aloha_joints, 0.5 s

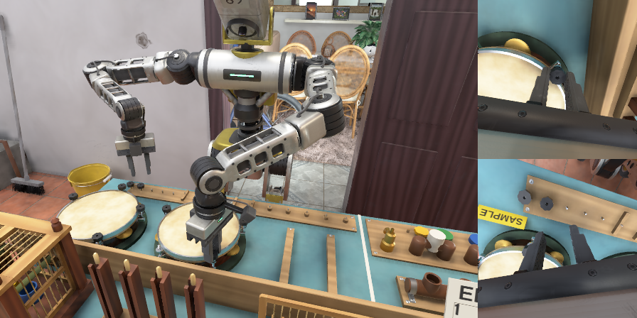R joints 48 82 -66 137 -106 82 25, 279 -292 899, 0 0 -100, -49 87 0, 36. L joints 87 8 -106 60 -84 74 -53, 533 36 880, 0 0 -100, 96 -27 0, 22. Torso joints 432. Base. Camera 998 214 1398, -85 -21 -48, -25 97 0
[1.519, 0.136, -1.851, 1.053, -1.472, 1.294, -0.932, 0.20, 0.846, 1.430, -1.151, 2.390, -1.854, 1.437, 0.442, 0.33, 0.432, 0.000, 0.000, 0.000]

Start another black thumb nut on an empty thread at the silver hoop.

[1.499, 0.142, -1.814, 1.047, -1.503, 1.313, -2.091, 0.00, 0.715, 1.526, -1.240, 2.363, -1.981, 1.237, -0.282, 0.33, 0.432, 0.000, 0.000, 0.000]
